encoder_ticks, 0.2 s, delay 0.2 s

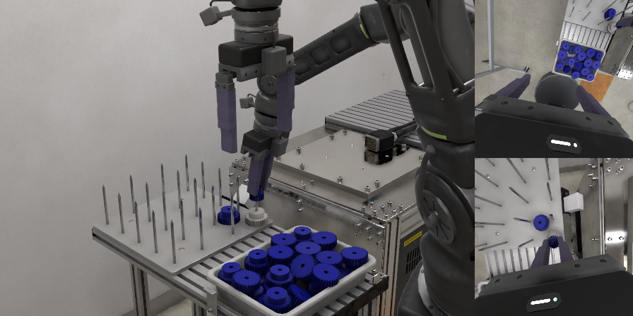R joints -8 65 -5 61 -22 46 11, 701 -114 101, 21 3 -98, 13 -99 0, 22. L joints -22 7 -5 108 -19 73 24, 436 154 368, 0 0 -100, 0 -100 0, 110. Torso joints 443. Camera -210 816 714, 67 -64 -39, -70 -72 -2
1958,2793,1995,2737,1802,2566,2172,22,1793,2126,1991,3272,1827,2875,2325,110,443

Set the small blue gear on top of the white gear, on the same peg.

1967,2830,1991,2725,1800,2535,2174,13,1793,2126,1991,3273,1827,2875,2325,110,443
